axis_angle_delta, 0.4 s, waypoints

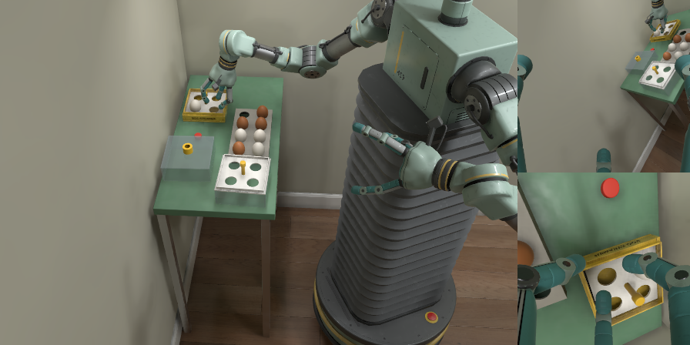R 498 -508 113, 29 -10 -95, 38 -90 21, 43, tips 0 -29 147, 26 15 146, -25 14 147. L 366 248 483, 51 -83 -21, -86 -48 -17, 142, tips 0 82 147, 71 -41 147, -71 -41 147. Base. Camera 836 913 1217, -23 -67 -71, -94 34 -1

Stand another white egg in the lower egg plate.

right position: -5.1 11.8 -1.6; rotation: 0.30 -0.12 -0.94 10.7; gripper: 4.3; thumb: 0.0 0.1 0.0; index: 0.0 0.0 0.0; middle: 0.0 -0.1 0.0
left position: 0.0 0.1 0.0; rotation: 0.04 -0.95 0.32 0.1
base: 0.0 0.0 0.0
